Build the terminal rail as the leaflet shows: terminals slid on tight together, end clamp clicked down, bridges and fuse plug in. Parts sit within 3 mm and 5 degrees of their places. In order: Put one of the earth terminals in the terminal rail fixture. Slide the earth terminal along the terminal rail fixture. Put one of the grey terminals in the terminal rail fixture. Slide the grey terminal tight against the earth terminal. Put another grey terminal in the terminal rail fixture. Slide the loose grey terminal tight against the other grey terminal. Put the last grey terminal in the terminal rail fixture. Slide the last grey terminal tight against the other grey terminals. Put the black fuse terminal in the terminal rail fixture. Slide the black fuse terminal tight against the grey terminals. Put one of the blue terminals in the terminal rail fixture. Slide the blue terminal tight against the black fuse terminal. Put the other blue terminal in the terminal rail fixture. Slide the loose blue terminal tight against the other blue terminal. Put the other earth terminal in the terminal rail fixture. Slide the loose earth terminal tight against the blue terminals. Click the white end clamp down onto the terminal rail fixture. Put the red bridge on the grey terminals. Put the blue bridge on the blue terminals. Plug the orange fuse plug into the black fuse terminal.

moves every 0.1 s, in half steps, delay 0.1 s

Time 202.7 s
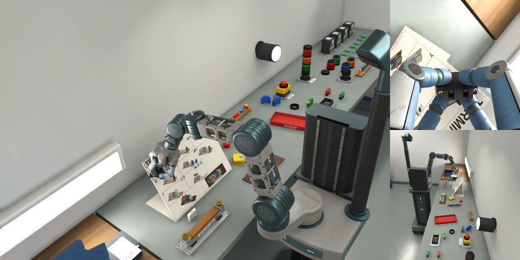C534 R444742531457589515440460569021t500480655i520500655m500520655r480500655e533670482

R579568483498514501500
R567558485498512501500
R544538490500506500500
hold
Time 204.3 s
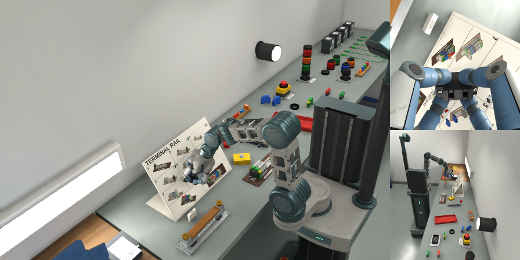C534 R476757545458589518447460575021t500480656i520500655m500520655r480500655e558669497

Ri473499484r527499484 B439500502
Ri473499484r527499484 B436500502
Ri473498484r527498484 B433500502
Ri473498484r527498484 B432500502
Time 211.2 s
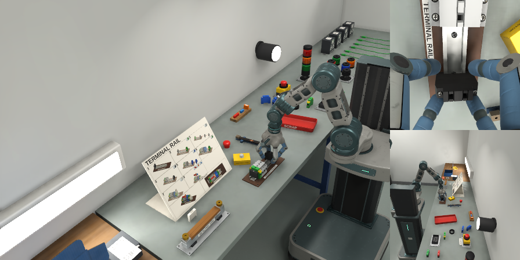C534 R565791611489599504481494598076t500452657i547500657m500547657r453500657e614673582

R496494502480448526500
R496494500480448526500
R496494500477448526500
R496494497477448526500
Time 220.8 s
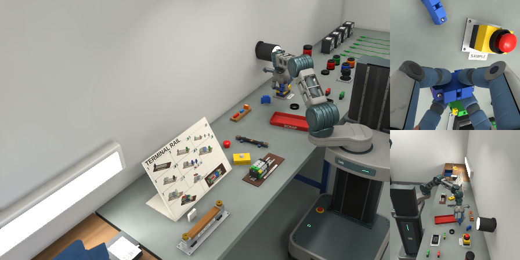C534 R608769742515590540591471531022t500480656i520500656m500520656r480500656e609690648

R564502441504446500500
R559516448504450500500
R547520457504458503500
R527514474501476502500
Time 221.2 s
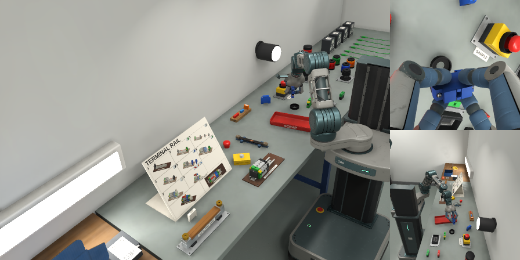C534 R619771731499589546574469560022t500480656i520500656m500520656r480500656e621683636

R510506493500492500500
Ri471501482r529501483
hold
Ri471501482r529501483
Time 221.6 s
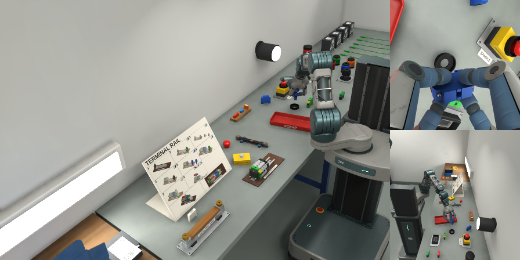C534 R620771730497589546571469563022t500480656i520500656m500520656r480500656e622682635

Ri471501482r529501483
Ri471501482r529501483 B502500500
Ri471501482r529501483 B508500500
Ri471501482r528501483 B517500499
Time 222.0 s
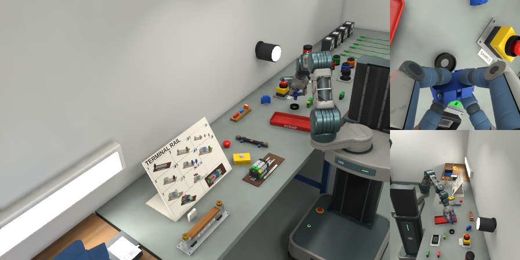C534 R620772729497589546572470563022t500480656i520500656m500520656r480500656e621682634

R498498496i471501482r528502483 B526500499
Ri471502482r529502483 B535500498
Ri471502482r529502483 B542500498
Ri471502482r529502483 B549500498
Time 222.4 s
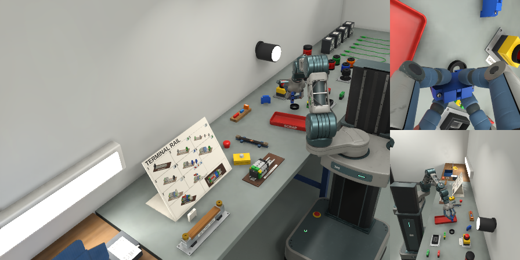C534 R611771718497589546572470563022t500480656i520500656m500520656r480500656e612682623

Ri471502482r528502483 B555500497
Ri471502482r528502483 B559500497
Ri471502482r528502483 B563500497
Ri471502482r529502483 B566500497
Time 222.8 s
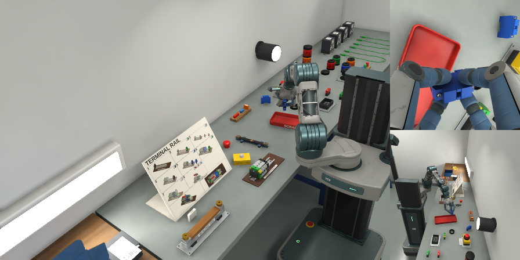C534 R595771698498589546572470562022t500480656i520500656m500520656r480500656e595682603

Ri471502482r529502483 B567500497
Ri471502482r529502483 B567500497
Ri471502482r528502483 B566500497
Ri471502482r528502483 B564500497
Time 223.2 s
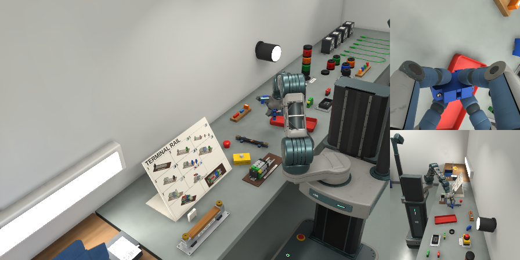C534 R576771675498589546573469561022t500480656i520500656m500520656r480500656e576682580

Ri471502482r528502483 B561500497
Ri471502481r529502482 B556500497
Ri470502481r529502482 B550500497
Rt500517491i471502482r528502483 B543500498
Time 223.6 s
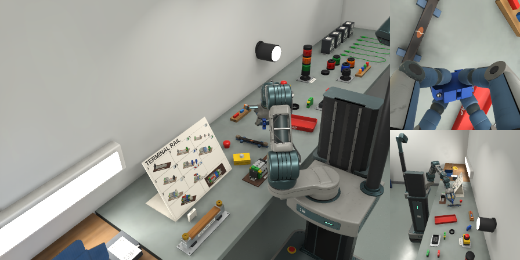C534 R561771656499589546573469561022t500480656i520500656m500520656r480500656e560682561

Ri471502482r528502483 B536500499
Ri471502482r529502482 B528500499
Ri471502482r529502482 B520500499
Ri471502482r529502482 B511500500
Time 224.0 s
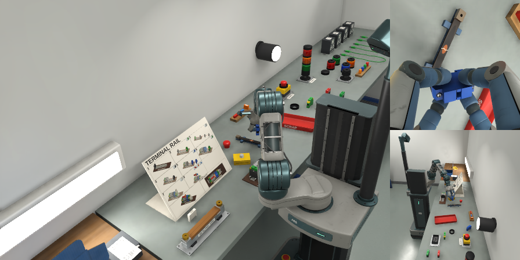C534 R552771646499589546574469560022t500480656i520500656m500520656r480500656e552682551

Ri471502482r529502482
Ri471503482r529503482
Ri471503482r529503482
Ri471503482r529503482
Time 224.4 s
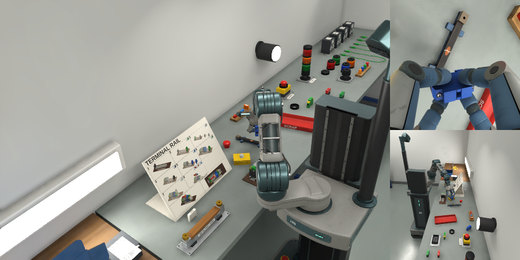C534 R552771646499589546574469560022t500479656i520500656m500520656r480500656e551682551

Ri471503482r529503482
Ri471503482r529503482
Ri471503482r529503482
Ri471503482r529503482
Ri471503482r529503482
Ri471503482r529503482
R504498498500498500500i471503482r529503482
R519490485497482499500i471503482r529503482
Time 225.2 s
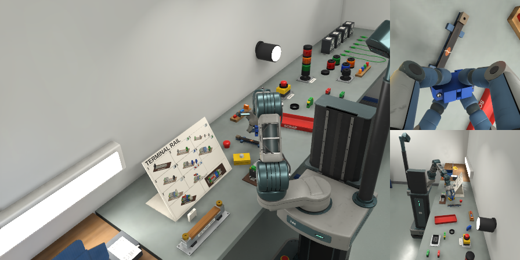C534 R552771646499589546573469561022t500479656i520500656m500520656r480500656e551682550

R542482468495462498500i471503482r529503482
R561484456495450498500i471503482r529503482
R570496453495444498500i471503482r529503482
R570514453494442497500i471503482r529503482
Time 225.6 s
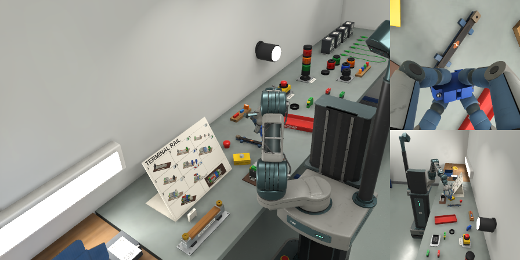C534 R561769639488590542553470579022t500479656i520500656m500520656r480500656e560680548

R568532453494442497500i471503482r529503482
R555550455495442496500i471503482r529503482
R541562458495444496500i471503482r529503482
R520566460495454496500i471503482r529503482e528518528
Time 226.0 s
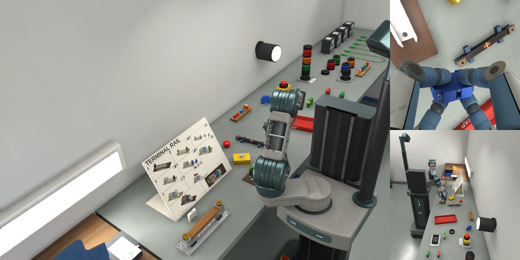C534 R574777629475592531515472595022t500480656i520500656m500520656r480500656e570683552

R501564463498466496500i471503482r529503482e516512521
R490554469499482498500i471503481r529503481e506502515
R487540475499494498500i471503482r529503482
R489522488i471503482r529503482
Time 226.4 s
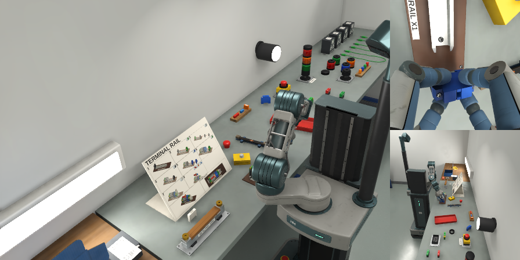C534 R574789621471593524494473596022t500480656i520500656m500520656r480500656e572685555

R494508494i471503481r529503482
Ri471503481r529503482
Ri471503481r529503482
Ri471503482r529503482
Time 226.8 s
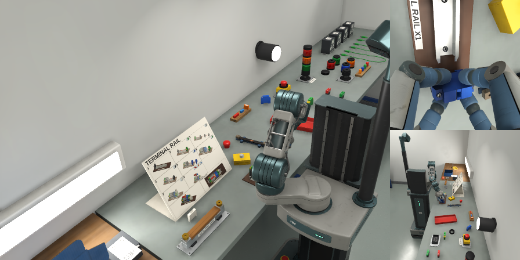C534 R573791620472593523494474596022t500480656i520500656m500520656r480500656e571685555

R495498496i471503482m500471482r529503482
R490498490i471503482r529503482
R487498484i471503482r529503482
R487498484i471503482r529503482
R484498483i471503482r529504482
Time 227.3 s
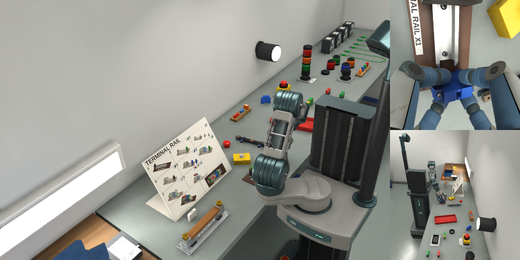C534 R570791617472593524494474596022t500479656i520500656m500520656r480500656e570683553

R483500482i471504482r529504482
R482500478t500517492i471504482r529504482e489486492
R482500475i471504482m500471483r529504482
R483502477t500516492i470504481r529504482
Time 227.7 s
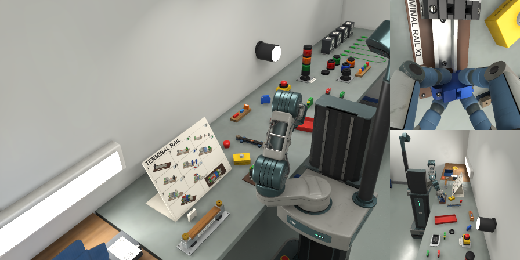C534 R568791615473593525494472596021t500480656i520500656m500520655r480500656e568681550

R484502479i470504481m500472483r529504481
Rt500518490i471500482r529500483
hold
Rt500517490i472500482m500473484r528500483
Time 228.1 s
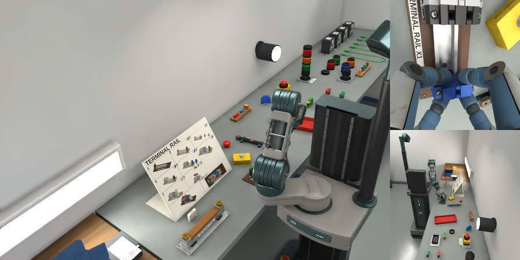C534 R568791615474593526494471596021t500480656i520500657m500520655r480500656e567681549

R493502490
R500502500
R506502508493500504500
R512502514
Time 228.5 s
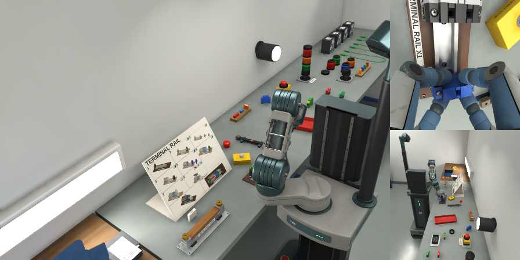C534 R568791615472593524493473596021t500480656i520500656m500520655r480500656e568681551

R518500520
R520498521i471500482m500472483r529500482
R515500515
hold
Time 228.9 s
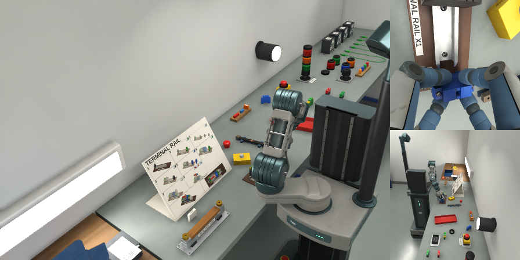C534 R572791619472593523494474596021t500480655i520500656m500520655r480500656e570683555

hold
hold
R497498499495500503500
R496500497487498505500
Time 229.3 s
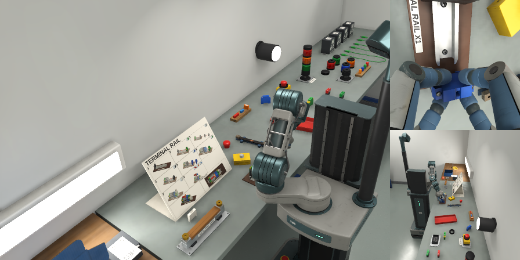C534 R572791619471593522494476597021t500480655i520500656m500520655r480500656e571683556

R497500499
R500500500496500502500
hold
hold
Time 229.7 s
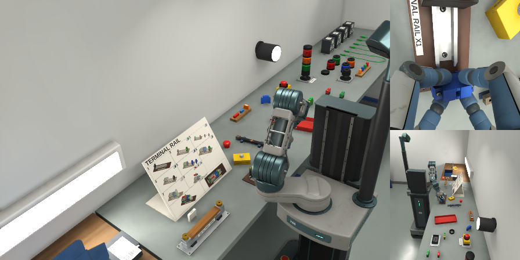C534 R571791619469594517494480598021t500480655i520500656m500520655r480500656e571684558

R495500496
R492500489
R491500487
R491500487
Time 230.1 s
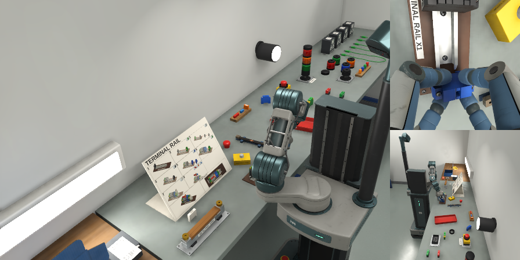C534 R570791617469594517494480598021t500480655i520500656m500520655r480500656e571683557

R489500488
R489500488
hold
R498500496
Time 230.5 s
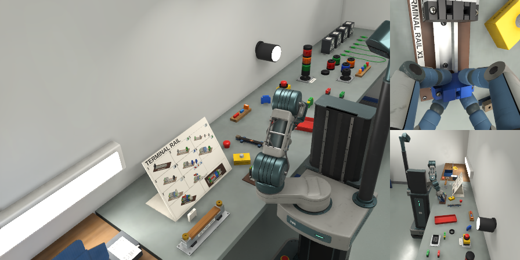C534 R568791615469594517494480598021t500480655i520500656m500520655r480500656e570683555

hold
hold
R490500490
R482500480
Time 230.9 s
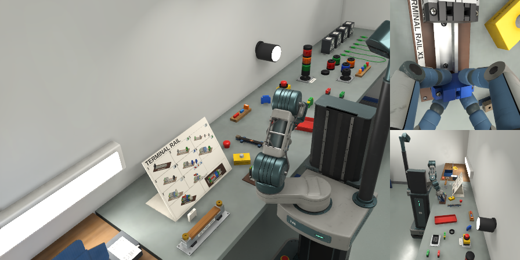C534 R568791615470594518494480598021t500480655i520500656m500520655r480500656e569682554

R482500480498498501500
hold
hold
hold
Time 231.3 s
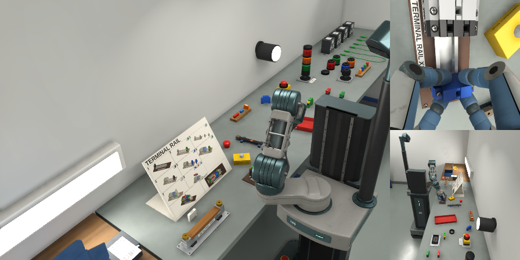C534 R566791612469594517494480598021t500480655i520500656m500520655r480500656e568682553

hold
R499500498t500509496i485500492m500485492r516500492
Rt500501500i499500500m500501500r499500500
R498500496t500498500i502500500m500502500r498500500
R496500497t500496500i504500500m500504500r496500500
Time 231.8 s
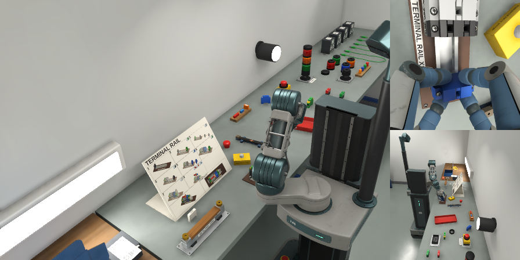C534 R566791612469594517493480598024t500479656i521500657m500522656r478500657e568681552

R496500497t500489500i512500500m500510500r490500500
R498500496498496501500t500473501i527500500m500526501r474500500
R498496496490476503500i525500500r475500500
R497494499483452507500t500485501i516500500m500516501r484500500
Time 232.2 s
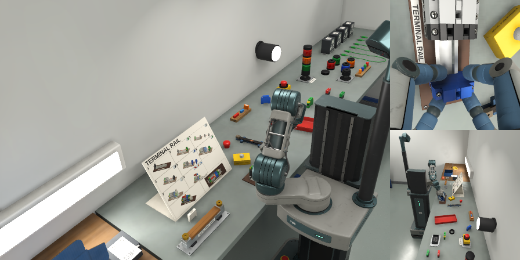C534 R565791611467594512487483598067t500456657i543500657m500542657r458500657e569682554

R498492501480442509500t500497500i505500500r495500500
R497492499480440509500m500501500
R496492497480440509500
R495494498480442509500
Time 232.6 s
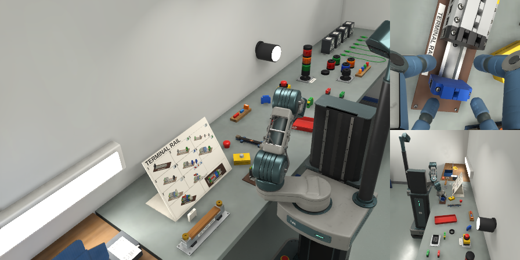C534 R564789610463592486451493587076t500452657i548500657m500547657r452500657e572688567

R493496495481448508500
R487496489485458506500
R479498477490476503500
R470500466
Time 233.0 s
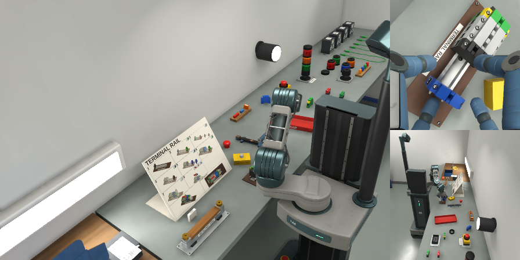C534 R562788607468587462424500565076t500453657i548500657m500547657r452500657e570693575

R462500454500498500500
R460498451
R467500459
R478500471
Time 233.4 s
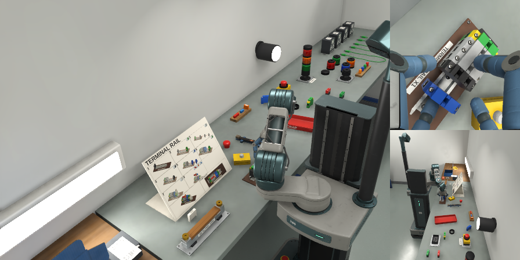C534 R555788598468587462423500564076t500453657i548500657m500547657r452500657e565689567

R488500486
hold
hold
hold
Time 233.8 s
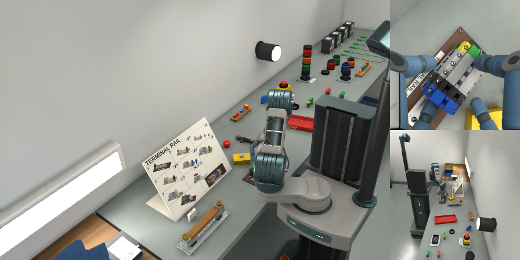C534 R553788596468587462423500564076t500453657i548500657m500547657r451500657e564688566

R508474511
R516446526r502500500
R513428550504502498500
R500426568508504498500r501500500
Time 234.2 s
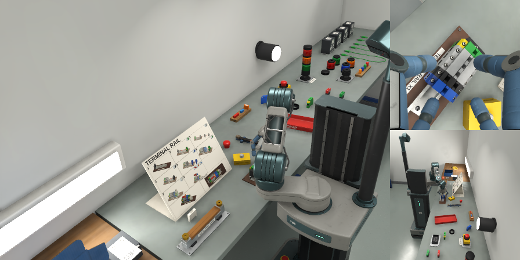C534 R555778601469587463423500564076t500453657i548500657m500547657r453500657e566685567

R478440586512506498500
R459460597516508496500
R445476602521508498500
R437484599525508500500
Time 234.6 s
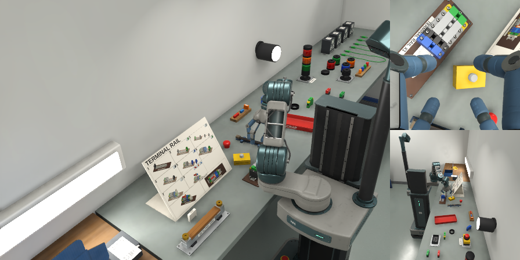C534 R547769621470592474426495568076t500453657i548500657m500547657r453500657e564684575

R433490599529508503500
R431494600530508502500
R431496600527510499500
R430496598521510498500
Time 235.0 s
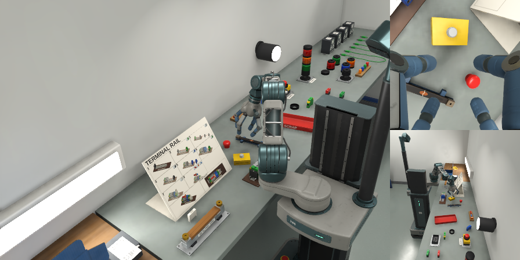C534 R533768642470595494430482570076t500453657i548500657m500547657r453500657e559687581

R430496603512510493500
R433494599505508488500
R444492586501506488500
R457490568502506492500
